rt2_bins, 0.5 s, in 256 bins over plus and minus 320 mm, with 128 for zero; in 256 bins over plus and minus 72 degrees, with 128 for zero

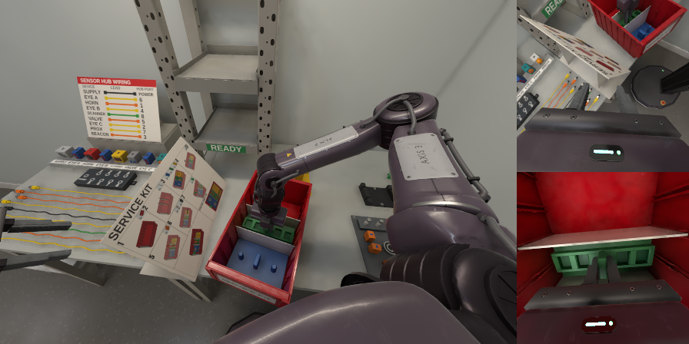R 390 -189 54, 0 -1 -100, -69 -72 1, 14. L 422 261 306, 22 -60 -77, -97 -7 -23, 50. Base. Head -24 45. Camera 130 -33 644, 64 -29 -71, -41 -91 0

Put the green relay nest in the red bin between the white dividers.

0 128 128 119 128 128 128 255 128 128 128 128 128 128 140 128 128 128 128 128
